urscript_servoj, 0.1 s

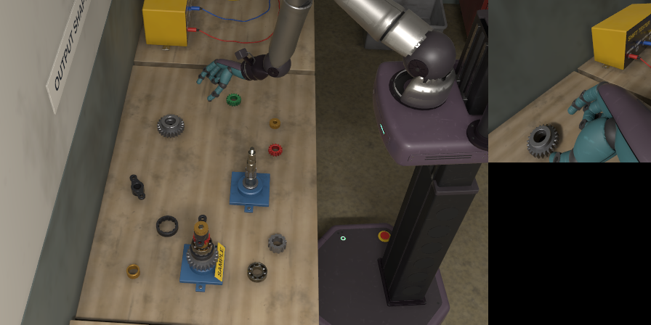R joints 40 72 3 99 -17 -48 62, 564 -279 148, 69 29 -67, 39 -92 0, 40, tips 15 9 125, 15 83 126, 6 44 73, -10 40 65, -21 39 58. Torso joints 915. Base. Camera 576 1091 1536, -6 -62 -78, -100 7 2
servoj([0.7023, 1.2497, 0.0474, 1.7309, -0.3043, -0.8420, 1.0879])
rq_move(149)
set_thumb([0.015, 0.009, 0.125])
set_index([0.015, 0.083, 0.126])
set_middle([0.006, 0.044, 0.073])
set_ring([-0.010, 0.040, 0.065])
set_little([-0.021, 0.039, 0.058])
set_torso([0.915])
set_base([0.000, 0.000, 0.0000])

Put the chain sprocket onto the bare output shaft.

servoj([0.6534, 1.4136, 0.0627, 1.5092, -0.2564, -0.7857, 1.0737])
rq_move(121)
set_thumb([0.015, 0.001, 0.125])
set_index([0.015, 0.092, 0.125])
set_middle([0.006, 0.044, 0.075])
set_ring([-0.010, 0.040, 0.066])
set_little([-0.021, 0.039, 0.059])
